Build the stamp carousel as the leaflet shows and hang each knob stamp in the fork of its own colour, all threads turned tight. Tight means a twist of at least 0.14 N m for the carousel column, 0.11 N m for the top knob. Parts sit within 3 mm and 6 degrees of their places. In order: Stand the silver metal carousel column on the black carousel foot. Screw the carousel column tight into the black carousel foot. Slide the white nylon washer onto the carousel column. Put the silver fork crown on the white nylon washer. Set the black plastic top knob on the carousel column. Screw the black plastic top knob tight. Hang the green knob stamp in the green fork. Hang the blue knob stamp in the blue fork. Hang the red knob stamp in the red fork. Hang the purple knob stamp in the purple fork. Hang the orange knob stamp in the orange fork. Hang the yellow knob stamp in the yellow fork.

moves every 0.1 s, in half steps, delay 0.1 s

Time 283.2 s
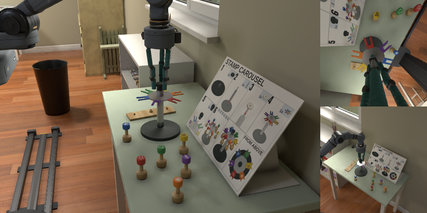C526 R499602504500600500467500406028e443508507

R500500500499612498500
R500500500499612498500
R500500500499612498500
R500500500499610498500
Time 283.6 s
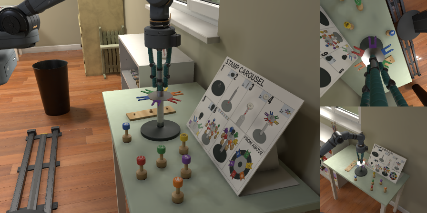C526 R499602504499600500408499461028e443510509

R500500500499610498500
R500500500500612500500e496516511
R500500500500612500500
R500500500499612498500
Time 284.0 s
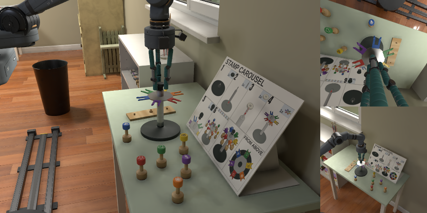C526 R499602504499600500409499542028e442512510

R500500500499612498500
R500500500499612498500
R500500500499612498500
R500500500500610500500
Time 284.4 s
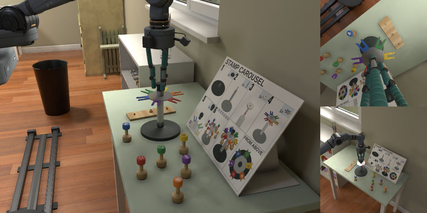C526 R499602504500600500470500595028e442515512

R500500500500604500500
R500500500499566498500
hold
R500500500500504500500
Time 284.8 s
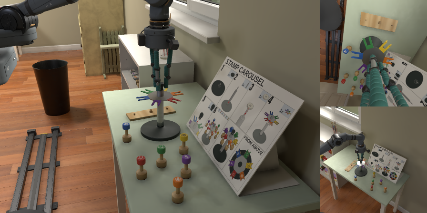C526 R499602504500600500529500596028e441517513

hold
hold
R500500500500494500510
R500500500500482500509
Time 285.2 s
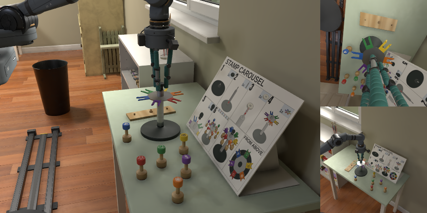C526 R499602504500600500528500596029e441517513

R500500500500446500500
R500500500500412500500
R500500500500396500500
R502500499500394500500
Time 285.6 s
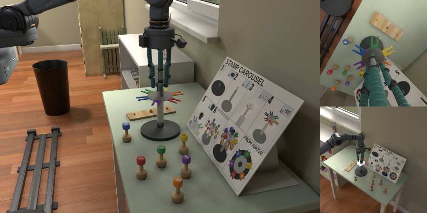C526 R499602504500600500483500599037e442516512

R500500500500394500500
R500498500500394500500
R501500502500394500500
R500500500500394500500
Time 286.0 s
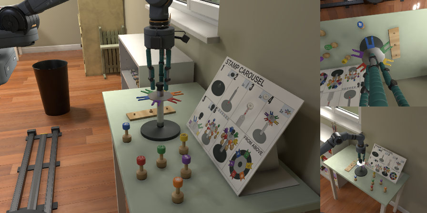C526 R499602504500600500418500557037e442513511

R500500500498394501500
R500500500500392503500
R500500500501394502500
R502500499500394500500
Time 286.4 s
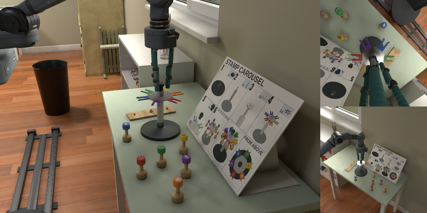C526 R499602504499600500404499472037e443510509

R500500500500394500500
R498500501501394502500e502500496
R500500500501394502500
R501500502500392500500
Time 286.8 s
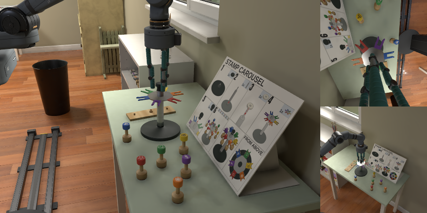C526 R499602504500600500444500417037e443509508

R500500500500394500500
R499500498501394502500
R500500500500394500500
R500500500500394500500
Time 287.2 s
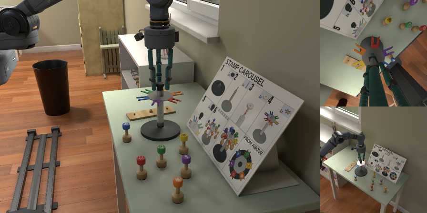C526 R499602504500600500520500402037e443508507

R500500500500394500500
R500500500500400503488
R500500500498432501500
R500500500500474500500
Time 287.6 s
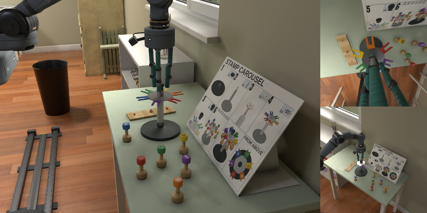C526 R499602504500600500583500445037e444507505

R500500500502532499500
R500500500500578500500
R500500500500598500500
R500500500500602500500
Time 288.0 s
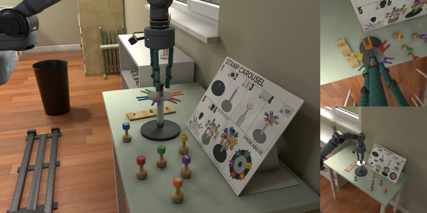C526 R499602504500600500559500419034e444507505

R500500500500604500500
R500500500500602500500
R500500500499602498500
R501500502499602498496
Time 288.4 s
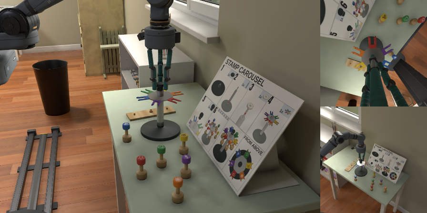C526 R499602504499600500477500403028e443508507

R501500502502602499500
R501500502502602499500
R501500502499604498500
R501500502499604498500
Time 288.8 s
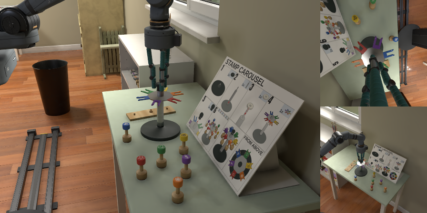C526 R499602504499600500416499445028e443510509

R501500502499602498500
R501500502502602499500
R501500502500602497500
R501500502499600498500e497514512
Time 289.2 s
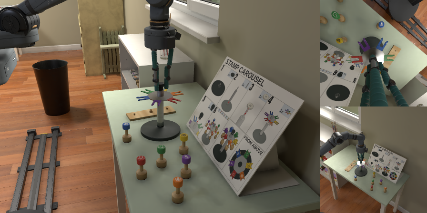C526 R499602504499600500400499509028e443511509

R501500502500590500500
R501500502500578500500
R503500500499572498500
R500500500499570498500
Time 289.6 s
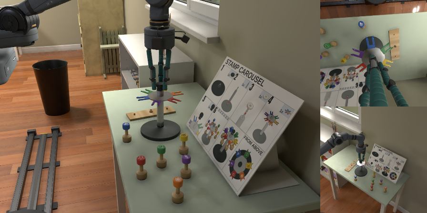C526 R499603504500600500430500571028e442514511

R500500500500570500500
R500500500500568500500
R501500502500544500500
hold
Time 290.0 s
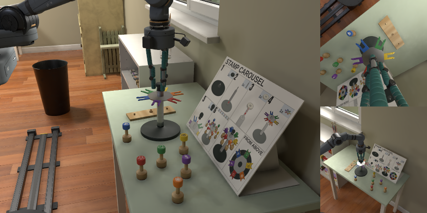C526 R499603504500600500465500593029e442515512

R500500500
hold
R500500500500502500514
hold
hold
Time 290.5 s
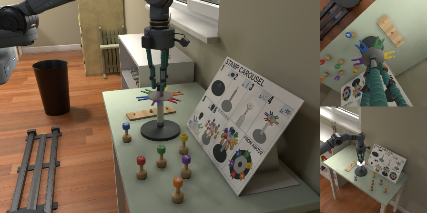C526 R499603504500600500467500595031e442515512

R500500500
hold
hold
R500498500
R500490500
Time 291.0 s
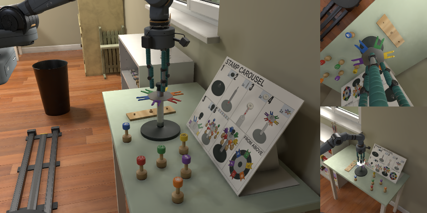C526 R499602504500600500468500595042e442515512

R499480496500498500500
R498468477498492497500
R498462454494482495506
R497476425490470490500
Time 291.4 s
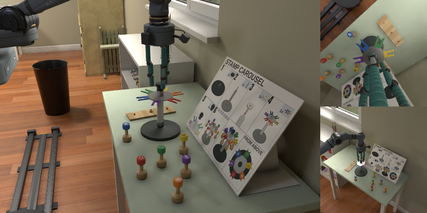C526 R499599502501600499465501594042e441513511

R496498404488462487500
R498522402485458486500
R498538407485456486500
R500552413485456486500
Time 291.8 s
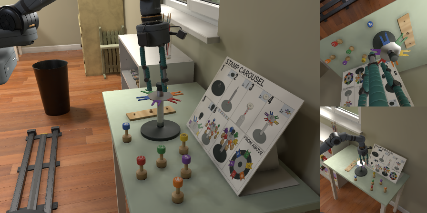C526 R498597484511599492443513581048e435508506

R500558416485458486500e487522465
R499562418487460485500
R499564421487460485500
R499562421485460486500
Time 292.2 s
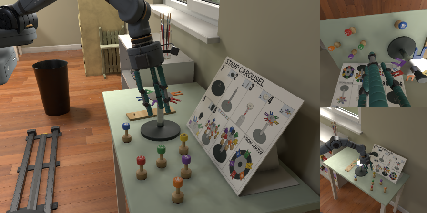C526 R498609466524596488423527558048e432512497

R500556426488462487500
R500542446490472490500
R499526466494482492500
R501512487496492495500
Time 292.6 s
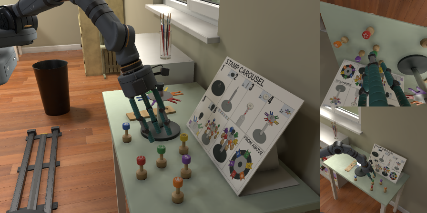C526 R498622450537592487413539531048e430519486

hold
R501502502
R500502500500500500500
hold
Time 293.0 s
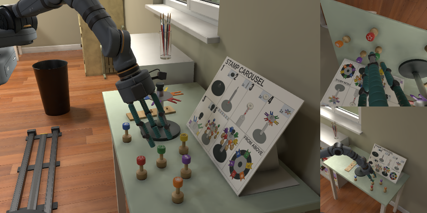C526 R498623449538591487413540529048e430519486

R500500500
R501500502500500500492
R502508503
R502516506
